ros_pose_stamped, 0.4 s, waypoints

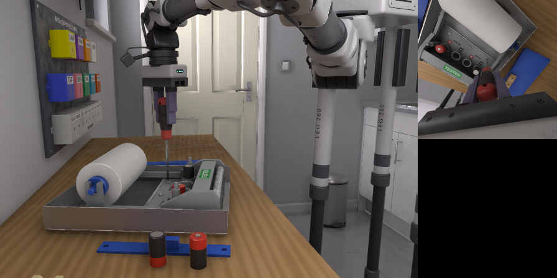R 586 -187 178, -1 0 -100, 30 -95 0, 31. Base. Camera 861 565 278, -45 -87 -19, -89 46 -1
pose: {position: {x: 0.5856, y: -0.1865, z: 0.1782}, orientation: {x: 0.988, y: 0.152, z: -0.006, w: 0.001}}
gripper: {position: 0.0305}
base: {forward: 0.0000, left: 0.0000, turn_left: 0.000}

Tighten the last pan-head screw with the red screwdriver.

pose: {position: {x: 0.5861, y: -0.1867, z: 0.1779}, orientation: {x: 0.976, y: 0.216, z: -0.004, w: 0.002}}
gripper: {position: 0.0209}
